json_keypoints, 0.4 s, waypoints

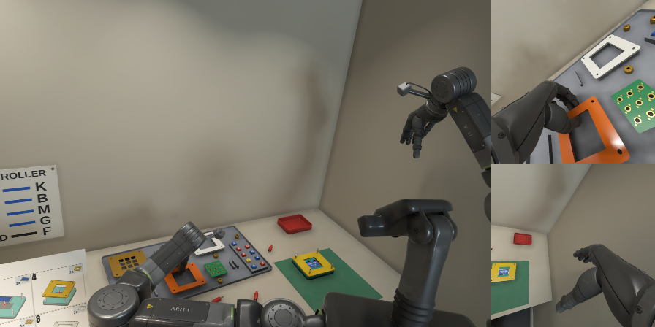R 545 -85 1293, 0 0 -100, 100 -1 0, 96, tips 15 -12 123, 21 106 124, 4 106 125, -13 107 122, -28 104 102. L 432 539 821, 2 2 -100, -79 -62 -3, 19, tips 15 -30 125, 24 -65 125, 6 -63 126, -10 -40 66, -22 -39 60. Base. Camera -459 280 1599, 92 8 -39, 14 -99 10
{"right": {"points": [544.6, -84.8, 1413.2, 487.0, -84.6, 1293.0, 603.0, -85.3, 1293.4], "thumb": [14.9, -12.0, 123.1], "index": [21.1, 105.6, 124.2], "middle": [3.9, 106.3, 125.3], "ring": [-12.5, 106.7, 121.6], "little": [-28.1, 104.4, 102.2]}, "left": {"points": [429.0, 537.4, 941.2, 416.5, 527.3, 820.7, 446.7, 551.2, 821.7], "thumb": [14.7, -30.4, 124.6], "index": [23.6, -64.8, 125.2], "middle": [6.4, -63.0, 125.7], "ring": [-10.1, -40.2, 66.1], "little": [-21.7, -39.2, 59.6]}, "base": [0.0, 0.0, 0.000]}

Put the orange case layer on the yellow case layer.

{"right": {"points": [545.1, -84.6, 1413.3, 486.9, -84.6, 1293.4, 602.9, -84.7, 1293.2]}, "left": {"points": [429.8, 537.3, 941.3, 423.2, 532.7, 821.1, 440.1, 545.8, 821.6], "thumb": [14.6, -31.6, 124.5], "index": [23.6, -57.7, 125.3], "middle": [6.4, -61.9, 125.6], "ring": [-10.2, -40.3, 65.8], "little": [-21.1, -38.8, 59.4]}, "base": [-0.7, 0.2, 0.000]}
